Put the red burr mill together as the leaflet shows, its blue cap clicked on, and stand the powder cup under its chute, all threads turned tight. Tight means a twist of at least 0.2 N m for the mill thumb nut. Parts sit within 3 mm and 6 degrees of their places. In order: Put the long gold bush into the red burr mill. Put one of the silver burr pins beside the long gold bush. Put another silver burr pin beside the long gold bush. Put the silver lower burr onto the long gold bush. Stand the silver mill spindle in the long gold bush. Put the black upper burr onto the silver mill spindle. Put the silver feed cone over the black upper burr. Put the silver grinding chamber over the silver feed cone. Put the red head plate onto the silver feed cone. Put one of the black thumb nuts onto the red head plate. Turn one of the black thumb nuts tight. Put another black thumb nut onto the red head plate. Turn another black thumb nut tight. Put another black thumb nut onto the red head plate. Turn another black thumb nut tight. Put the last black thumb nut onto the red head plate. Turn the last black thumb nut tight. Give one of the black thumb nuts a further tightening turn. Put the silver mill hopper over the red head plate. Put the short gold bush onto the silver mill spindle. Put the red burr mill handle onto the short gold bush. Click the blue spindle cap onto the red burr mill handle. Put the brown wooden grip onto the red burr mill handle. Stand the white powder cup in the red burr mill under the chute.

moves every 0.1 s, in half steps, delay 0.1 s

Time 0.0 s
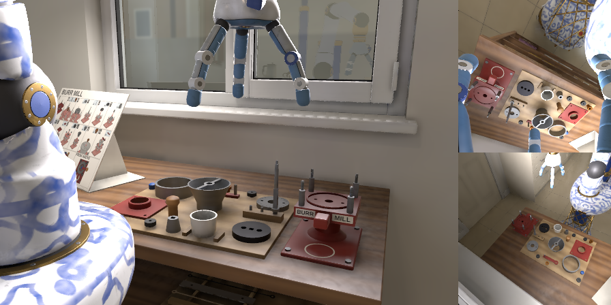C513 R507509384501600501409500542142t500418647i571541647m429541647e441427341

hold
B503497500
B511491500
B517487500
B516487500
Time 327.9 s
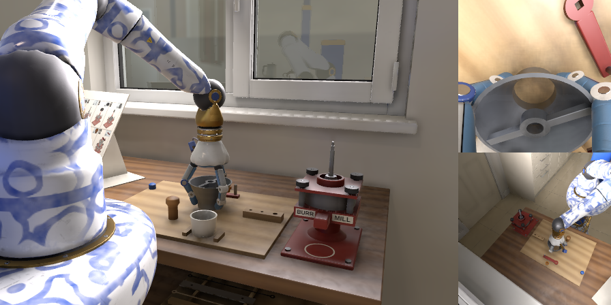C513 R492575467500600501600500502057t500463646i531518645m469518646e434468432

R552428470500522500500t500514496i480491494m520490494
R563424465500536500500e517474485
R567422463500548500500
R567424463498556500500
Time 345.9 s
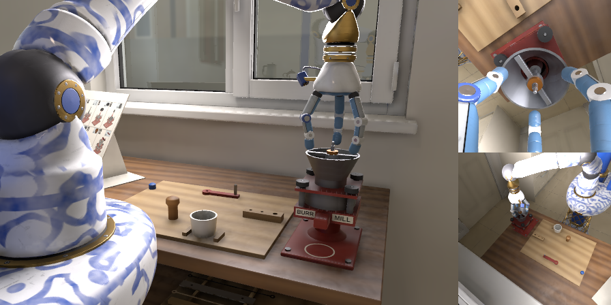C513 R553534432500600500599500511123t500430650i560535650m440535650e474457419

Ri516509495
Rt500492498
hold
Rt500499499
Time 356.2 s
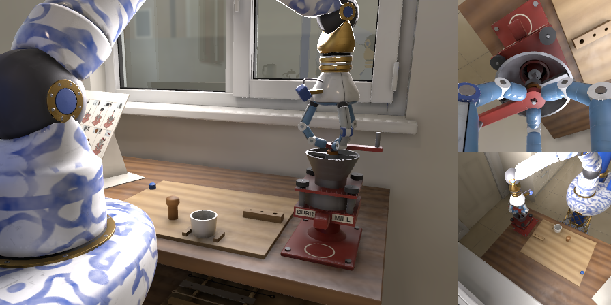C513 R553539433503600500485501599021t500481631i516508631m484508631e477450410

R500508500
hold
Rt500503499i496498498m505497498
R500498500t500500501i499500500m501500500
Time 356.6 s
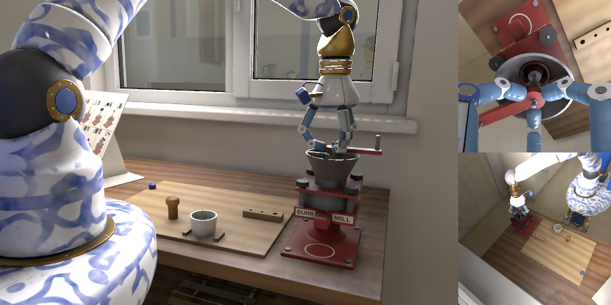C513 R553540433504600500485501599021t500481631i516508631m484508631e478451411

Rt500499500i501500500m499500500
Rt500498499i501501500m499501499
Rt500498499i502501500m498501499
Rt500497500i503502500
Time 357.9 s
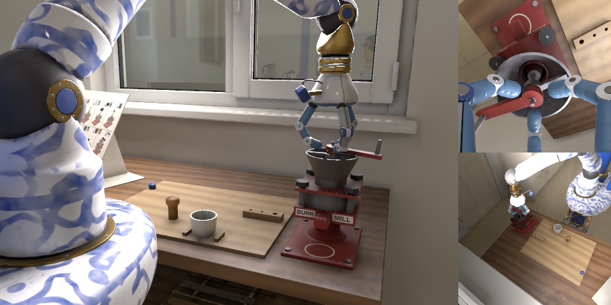C513 R552538433504600500485501599037t500473632i523513632m477513632e476449410

R451484534t500504499i497498499m503499499
R428498550t500503500i498499500m501499500e451488510
R416510557500500502500t500501500m501499500e447492512
R412518559t500504498i494497497m506497497e449494512
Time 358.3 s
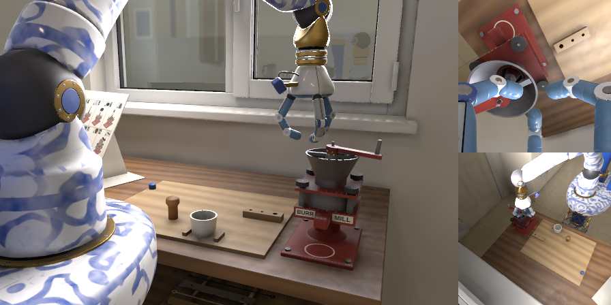C513 R536537445503600500485500599032t500476632i521512632m478512632e467446411

R412522557500502502500t500499500i499500500m501500500e451496514
R412526559t500503499i495497498m505498498
R412528559t500499502i502501502m499501502
R412530557t500501500i498499500m502499500
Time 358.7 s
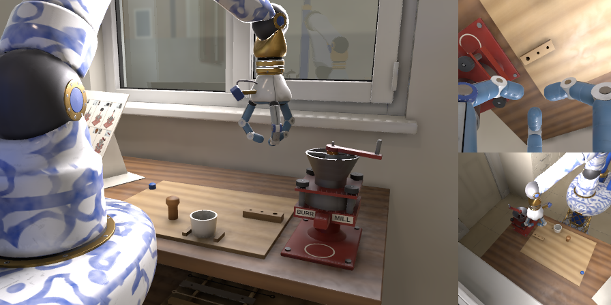C513 R519542456503600500486500599026t500478631i517510631m482511631e456446414

R414530557t500499501i503502502m498501502
R414532559500502502500i502501501e458516521
R414534559e458520523
R414534559e460522523
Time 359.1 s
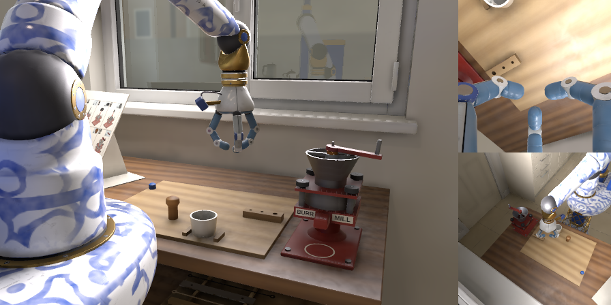C513 R500550469502600500487500599029t500477632i519511632m481512632e447449419

R416532557502500502500e462522521
R416534555e462526523
R416536555
R414536557
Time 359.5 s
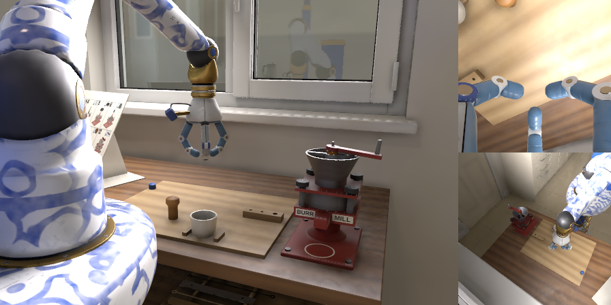C513 R482557481501600500487500599030t500477632i520511632m480512632e439455424

R414536559500502502500
R416538557
R416540555e464546525
R418540555e464548523
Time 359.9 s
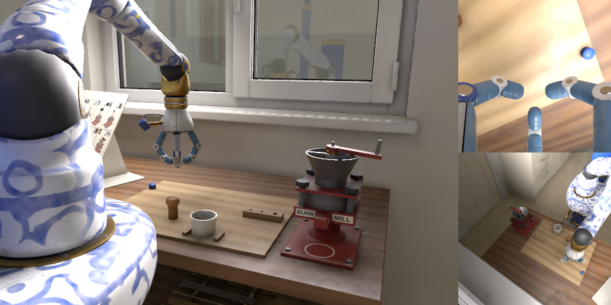C513 R463565493501600500488500599030t500477632i520511632m480512632e431465429

R422538552e470550522
R435534543502500502500e475544518
R454528532
R472518520
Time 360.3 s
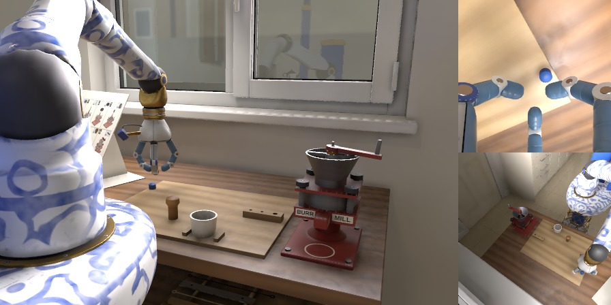C513 R449573503500600500488500599030t500477632i520511632m480512632e425475434

R489508509
hold
hold
hold
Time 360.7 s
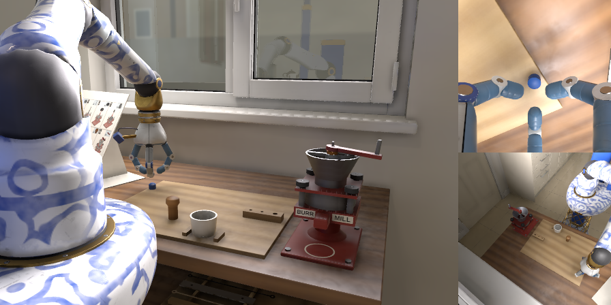C513 R448574504500600501488499599030t500477632i520511632m480512632e425476434

R500514498
R500530498
R500538498
R500536500
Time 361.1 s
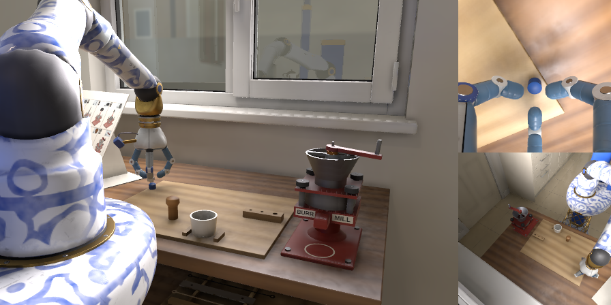C513 R447580504500600501488499599030t500477632i520511632m480512632e425478435

R500530500
R500520500
R500508500
hold
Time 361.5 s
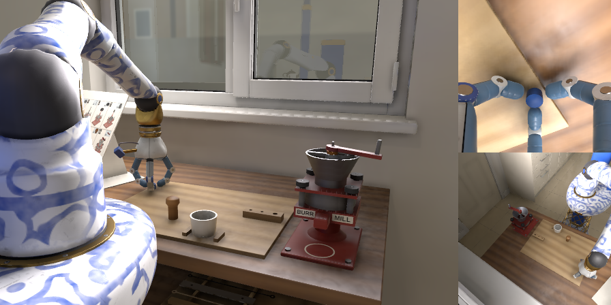C513 R447584504500600501488499599030t500477632i520511632m480512632e426481437

hold
Rt500505500i496498500m504497500
hold
Rt500505500i496498500m504497500
Rt500504500i496498500m504498500
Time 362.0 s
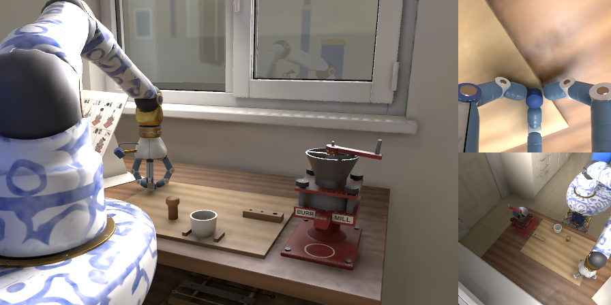C513 R447584504500600501488499599021t500482632i516510632m484509633e426481437

Rt500503500i496498500m504498500
Rt500503500i496497500m504498500
Rt500501498i497498497m504498497
Rt500507494i489494491m511494491
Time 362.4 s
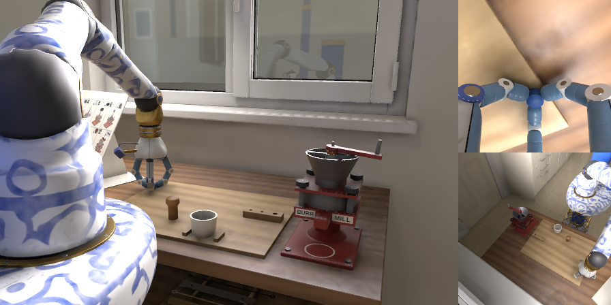C513 R447584504500600501488499599017t500484633i514508633m486508633e426481436

Rt500512491i483490485m517490485
Rt500513491i482490485m518490485
Ri482490486
hold
hold
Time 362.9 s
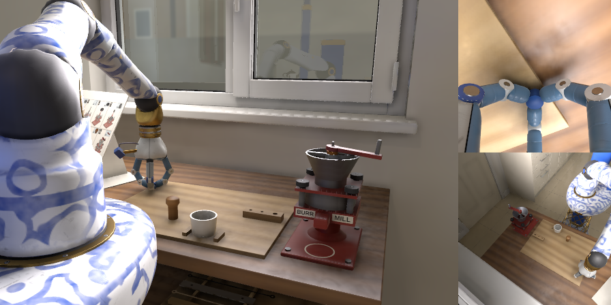C513 R447584504500600501488499599014t500485631i514508631m487507631e426481437

R511484493
R525468482
R548456468
R565450457
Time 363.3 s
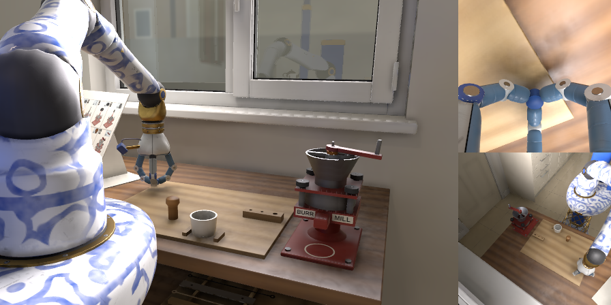C513 R453578500500600501488499599014t500485631i514508631m487507631e428475434

R576448448e524444476
R580450446
R582452445
R584452443
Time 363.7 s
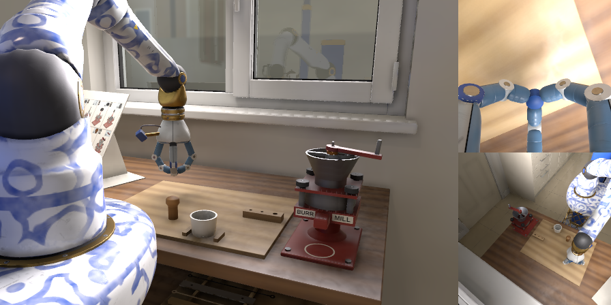C513 R470567489500600502488498599014t500485631i514508631m487507631e434462429

R584454443
R584456443
R584456443e532470475
R582456443
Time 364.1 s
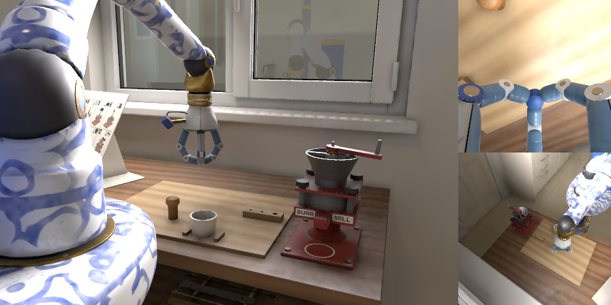C513 R490557475500600501488499599014t500485631i514508631m487507631e443454423

R582458445
R586458443
R586458443
R582460443e535484481
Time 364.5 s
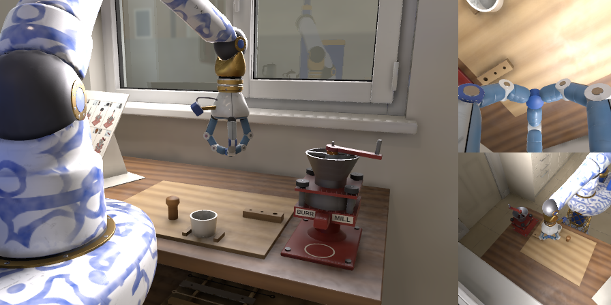C513 R506549464500600501488499599014t500485631i514508631m487507631e452448417

R584462443e535490483
R584462445e539492483
R586462443e543494483
R586464443e543496485
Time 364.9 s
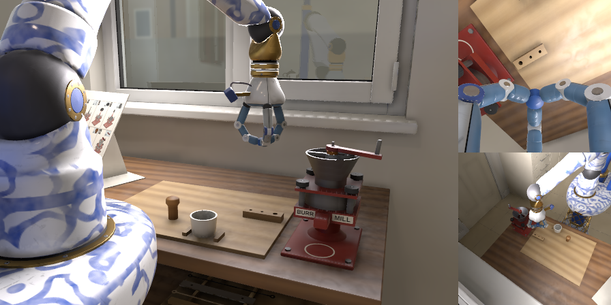C513 R527539450500600501488499599014t500485631i514508631m487507631e460446413

R586466443e545502486
R586470441
R584476443
R580482448
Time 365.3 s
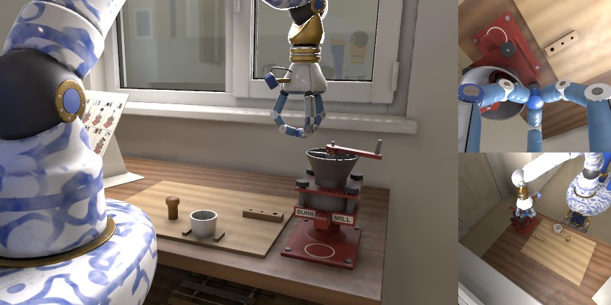C513 R543534439500600500488500599014t500485631i514508631m487507631e471447410

R563496457
R540510473
R517510489
R506502498
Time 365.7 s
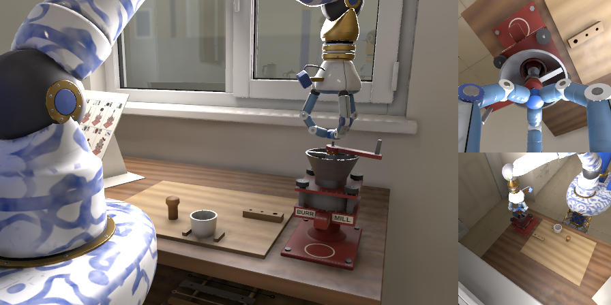C513 R553534432500600500488500599014t500485631i514508631m487507631e478450409

hold
hold
R498500500
R498504500
R500506502t500512493i482490485m517489486
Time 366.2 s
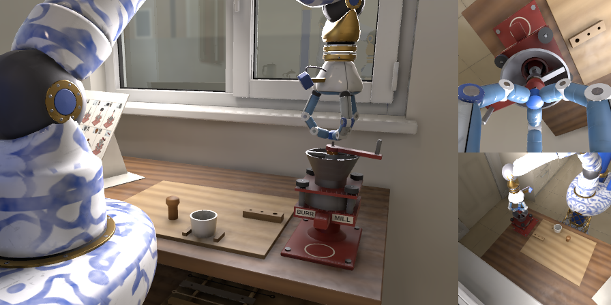C513 R553535432501600500488500599014t500485631i514508631m487507631e478450409

R500508502
R500508500
R500510500
R500510500
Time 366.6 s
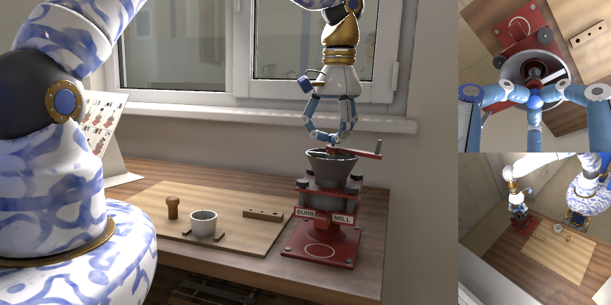C513 R553536433501600500489500599014t500485631i513508631m487507631e479450409

R500510500
R500508500
R500510500
R500514500500502500500
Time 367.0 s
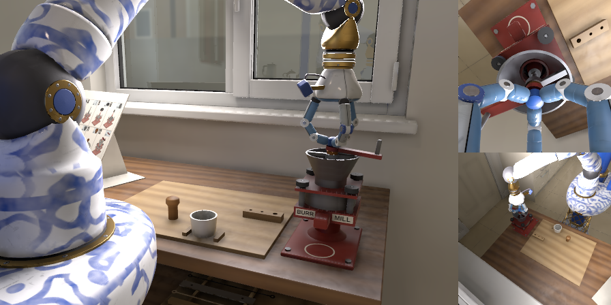C513 R553538433501600500489500599014t500485631i513508631m487507631e479451410

hold
R500500500500500500500
hold
hold
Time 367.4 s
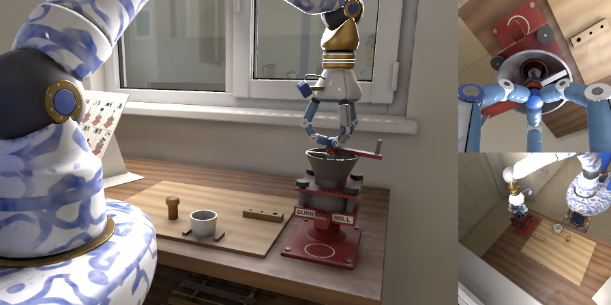C513 R553538433501600501489499599014t500485631i513507631m487507631e479450409

hold
hold
hold
R500500498
R500498498
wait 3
R500498500t500506497i490495494m509494494
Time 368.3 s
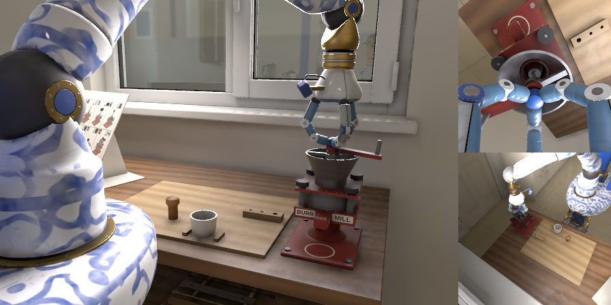C513 R553538433501600501489499599014t500485631i513508631m487507631e479450409

Rt500499500i499500500m501500500
Ri501500500m499500500
Rt500498500i501501500m499501500
Rt500498499i502501499m499501499
Rt500497499i502501499m498501499
Rt500495500i505503500m495503500
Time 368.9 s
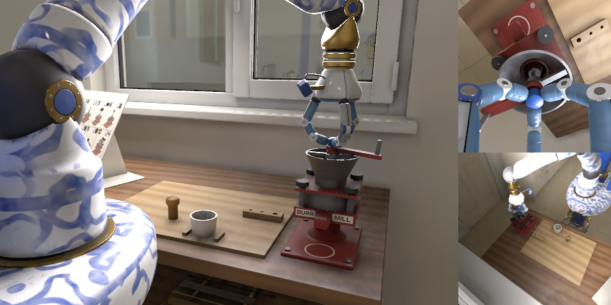C513 R553537433501600501489499599019t500482631i516509631m485508632e479450409

Rt500496501
Ri503502501
Rt500499501
R498490500t500495501i504503501m496503501
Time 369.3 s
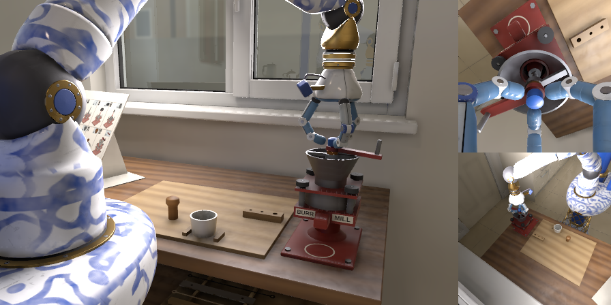C513 R553537433501600501489499599029t500478632i520511632m480511632e479450409

R492474501t500493501i506504501m494504501
R474472506
R449482512t500496500
R425500518
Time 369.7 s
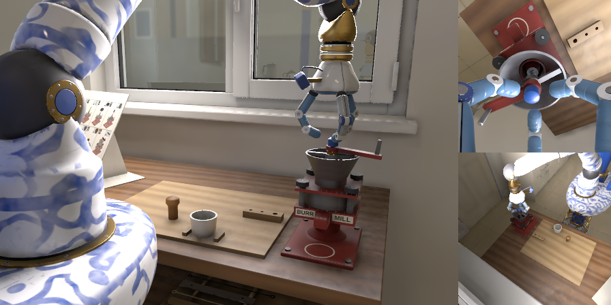C513 R549533433501600501489499599042t500471633i525515633m475514633e474446407

R409516521
R403528522
R401534522e444482496
R403536522
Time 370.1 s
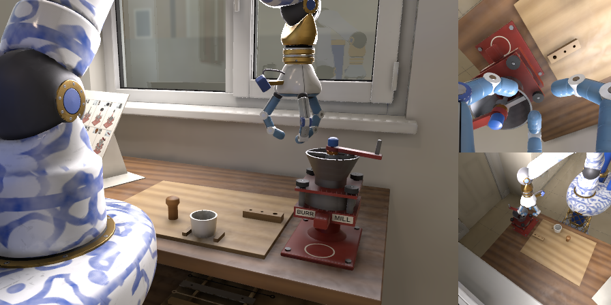C513 R530537438501600501489499599044t500470633i526515633m474515633e461440405

R406538524500498502500
R407540521
R407540521
R405544522
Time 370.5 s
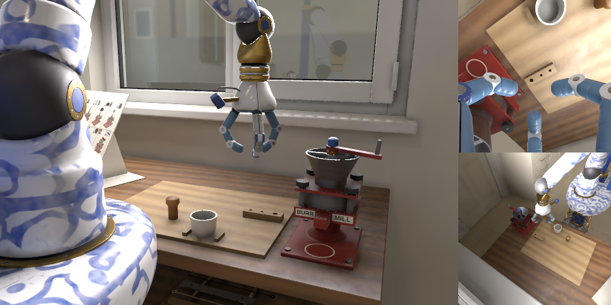C513 R509546443501600501488499599044t500470633i526515633m474515633e452438404

R407546521e459504511
R409546521498498500500
R409546521
R411548521
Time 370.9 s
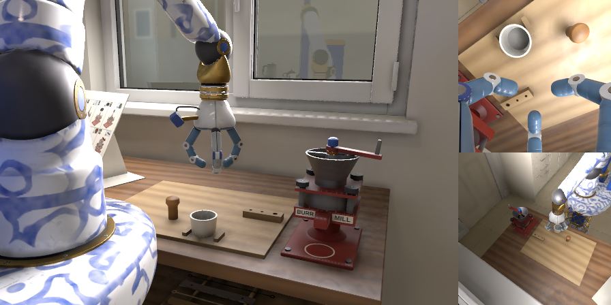C513 R487558449501600500488500599044t500470633i526515633m474515633e443440407

R415548519
R431540516
R451532510
R470522506
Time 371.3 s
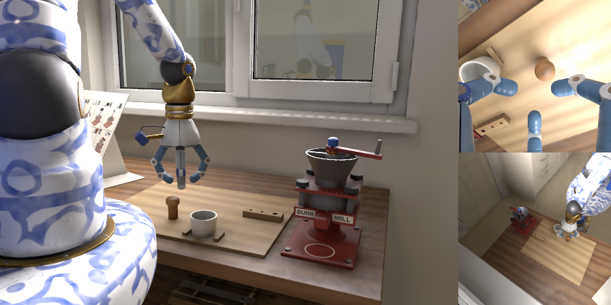C513 R471567452501600500487500599044t500470633i526515633m474515633e437443411

R488508503
hold
R500500500
R500500500
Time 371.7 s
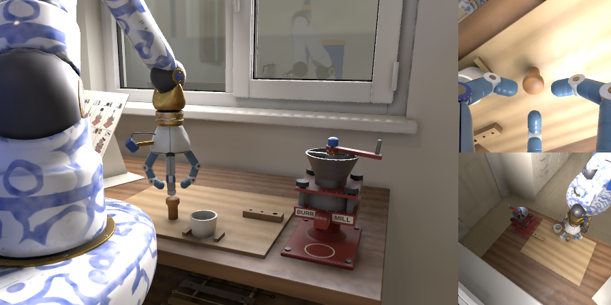C513 R470568452501600501487499599044t500470633i526515633m474515633e437443411

R500506500
R500520498
R500532500
R500540500e506522526
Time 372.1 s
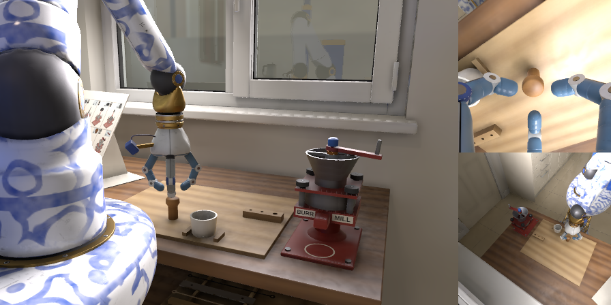C513 R470571452500600500487500599044t500470633i526515633m474515633e438445414

R500542500e506524528
R500538500e510520523
R502530500e509516517
R500520500e507512511
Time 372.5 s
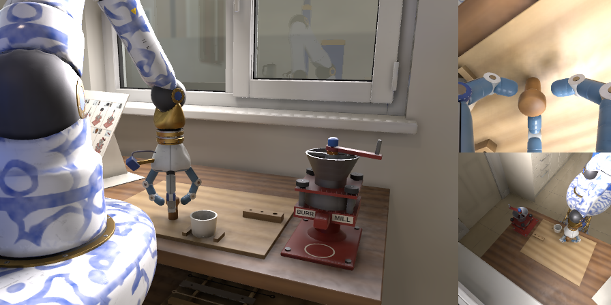C513 R470580453501600500487500599044t500470633i526515633m474515633e439450419

R500512500e504506506
Re502502504
hold
hold
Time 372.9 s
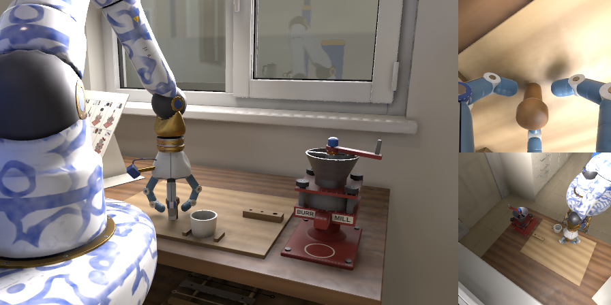C513 R470582453501600501487500599044t500470633i526515633m474515633e440451420

Rt500503500i495497500m505497500
Rt500509500i490494500m510494500
Rt500511500i489493500m511494500
Rt500511500i489493500m511494500
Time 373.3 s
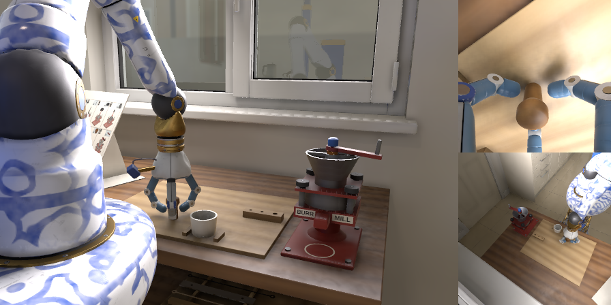C513 R470582453501600501487499599027t500477633i518511633m482510633e440451420

Rt500509500
Ri495497499m505497499
Rt500499498i495497496m505497496
Rt500502495i490494492m510494492
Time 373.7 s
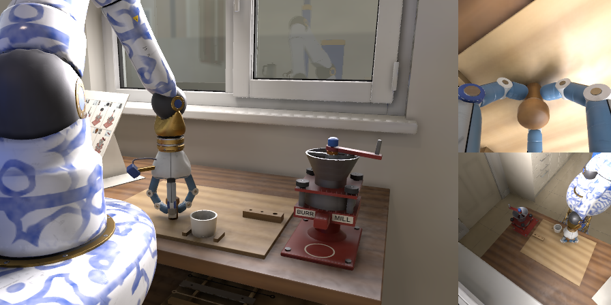C513 R470582453501600501487499599018t500481633i513508633m486508634e440451420

Rt500505493i487492488m513492488
Ri489494492m512493491
Ri490495493m511494492
hold
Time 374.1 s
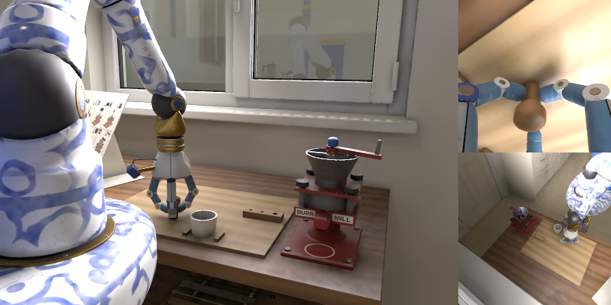C513 R470582453501600501487499599016t500480631i512506632m487507632e440451420

Rt500507496
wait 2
R510482497
R525462492
R549446486
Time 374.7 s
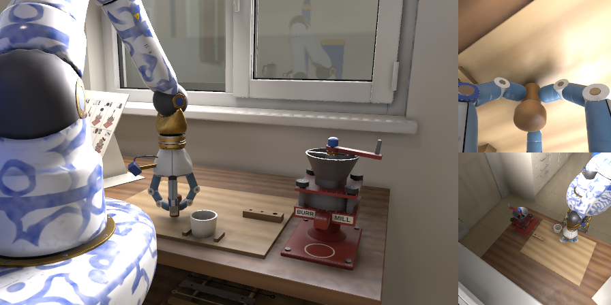C513 R472578452501600501487499599016t500480631i512506632m487507632e440449418

R569438483500500502500m511493491
R581436480
R584436477500500502500e530476470
R586436477500500502500e530482474
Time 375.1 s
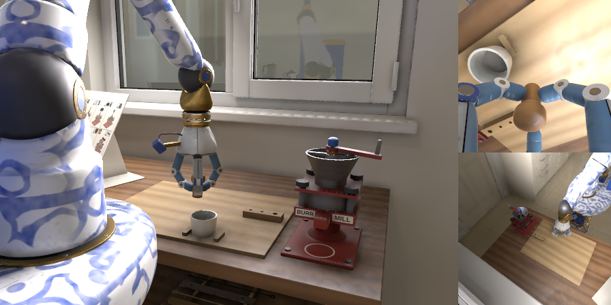C513 R489564447499600502487498599016t500480631i512506632m487507632e447442410

R586438477500500502500e534484475
R590438477500500502500e536488479
R590440477500500504500e537494483
R590442475i491494493m511492491e537498489
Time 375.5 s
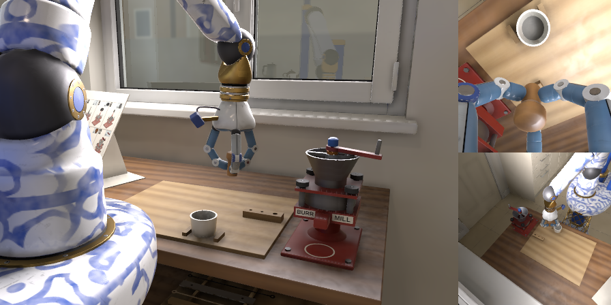C513 R508550442497600502487497599016t500480631i512506632m487507632e455440406

R590442475502500502500e539502491
R592444477502500502500
R594446476500500502500
R596448476500500502500
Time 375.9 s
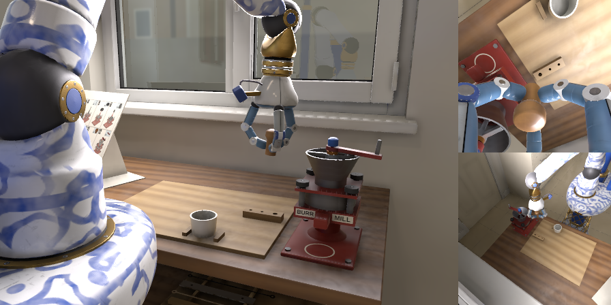C513 R528538436495600503487497599016t500480631i512506631m487507632e465441404

R594450474502500504500
R594452474
R596456474502502502500
R600462474
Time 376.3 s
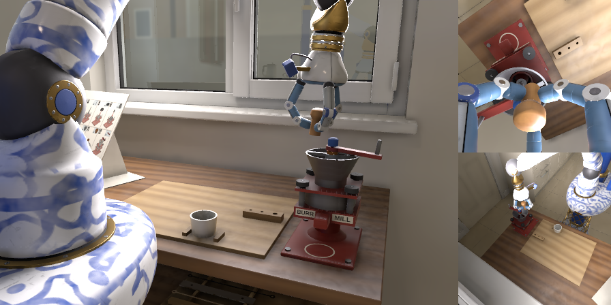C513 R549527431493600504488495599016t500480631i512506631m487507632e478446404

R602470474500500502500e580550502
R596486476e582558499
R585506479502500500500i492494494m510491491e576558492
R557526485
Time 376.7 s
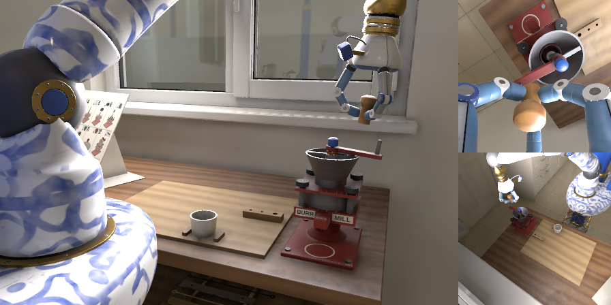C513 R570524425491600503488495599016t500480631i512506631m487506632e496458403

R529536492
R510524499
hold
hold
